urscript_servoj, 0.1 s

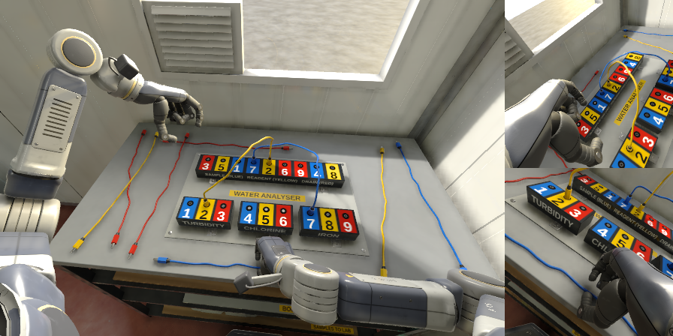R joints 41 47 -116 127 7 -80 86, 313 12 812, -5 25 -97, 98 20 0, 10, tips 17 29 107, 18 64 108, 7 44 74, -10 40 66, -21 39 60. L joints 46 72 -43 84 84 -96 3, 519 201 1053, -19 -29 -94, -84 55 0, 39, tips 15 -10 115, 15 -84 115, 6 -43 74, -10 -40 66, -21 -39 60. Torso joints 526. Base. Camera 112 8 1387, 68 6 -73, 9 -100 0
servoj([0.7214, 0.8153, -2.0257, 2.2156, 0.1175, -1.3888, 1.4987]) # right
rq_move(229) # right
set_thumb([0.017, 0.029, 0.107]) # right
set_index([0.018, 0.064, 0.108]) # right
set_middle([0.007, 0.044, 0.074]) # right
set_ring([-0.010, 0.040, 0.066]) # right
set_little([-0.021, 0.039, 0.060]) # right
servoj([0.7995, 1.2556, -0.7545, 1.4680, 1.4714, -1.6763, 0.0532]) # left
rq_move(153) # left
set_thumb([0.015, -0.010, 0.115]) # left
set_index([0.015, -0.084, 0.115]) # left
set_middle([0.006, -0.043, 0.074]) # left
set_ring([-0.010, -0.040, 0.066]) # left
set_little([-0.021, -0.039, 0.060]) # left
set_torso([0.526])
set_base([0.000, 0.000, 0.0000])

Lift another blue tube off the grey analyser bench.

servoj([0.7173, 0.7973, -2.0640, 2.1789, 0.0769, -1.3595, 1.5220]) # right
rq_move(236) # right
set_thumb([0.017, 0.030, 0.107]) # right
set_index([0.018, 0.063, 0.108]) # right
set_middle([0.006, 0.044, 0.074]) # right
set_ring([-0.010, 0.040, 0.067]) # right
set_little([-0.021, 0.039, 0.059]) # right
set_middle([0.007, -0.043, 0.074]) # left
set_base([0.000, 0.000, -0.0002])
